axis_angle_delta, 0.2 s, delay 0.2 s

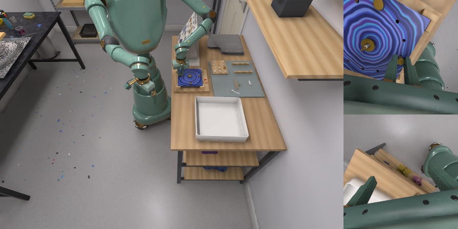R 598 -153 1058, 0 0 -100, -89 -45 0, 110. L 336 174 882, -1 0 -100, -21 -98 0, 15. Base. Camera 1249 -270 1797, -54 22 -82, 39 92 -2

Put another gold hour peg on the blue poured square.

right position: 0.0 0.0 0.0; rotation: -0.43 0.35 -0.83 0.1
left position: 0.0 0.0 -1.0; gripper: 0.8
base: 0.0 0.0 0.0
